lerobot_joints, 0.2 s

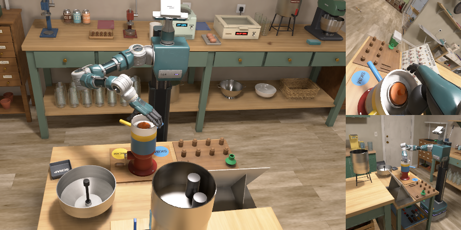R joints 72 60 -57 104 102 -75 -29, 507 -169 290, 1 0 -100, 34 94 1, 96, tips 15 -30 112, 21 124 113, 4 123 115, -12 123 111, -28 118 91. Torso joints 693. Base. Camera 1783 -324 1209, -81 18 -56, 17 98 8
{"j1.pos": 71.6, "j2.pos": 60.3, "j3.pos": -56.9, "j4.pos": 104.5, "j5.pos": 102.3, "j6.pos": -75.4, "j7.pos": -28.7, "grip.pos": 100, "thumb_x.pos": 15.4, "thumb_y.pos": -30.4, "thumb_z.pos": 112.2, "index_x.pos": 20.6, "index_y.pos": 123.5, "index_z.pos": 112.9, "middle_x.pos": 4.2, "middle_y.pos": 123.4, "middle_z.pos": 114.6, "ring_x.pos": -12.2, "ring_y.pos": 123.3, "ring_z.pos": 110.7, "little_x.pos": -28.4, "little_y.pos": 118.0, "little_z.pos": 91.4, "t1.pos": 693.1, "forward.pos": 0.0, "left.pos": 0.0, "turn_left.pos": 0.0}

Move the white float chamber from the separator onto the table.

{"j1.pos": 71.2, "j2.pos": 60.4, "j3.pos": -57.0, "j4.pos": 104.6, "j5.pos": 102.1, "j6.pos": -75.0, "j7.pos": -29.0, "grip.pos": 100, "thumb_x.pos": 15.4, "thumb_y.pos": -27.4, "thumb_z.pos": 114.2, "index_x.pos": 20.6, "index_y.pos": 116.5, "index_z.pos": 117.9, "middle_x.pos": 4.2, "middle_y.pos": 117.4, "middle_z.pos": 118.6, "ring_x.pos": -12.2, "ring_y.pos": 118.3, "ring_z.pos": 114.7, "little_x.pos": -28.4, "little_y.pos": 113.0, "little_z.pos": 96.4, "t1.pos": 693.2, "forward.pos": 0.0, "left.pos": 0.1, "turn_left.pos": 0.0}
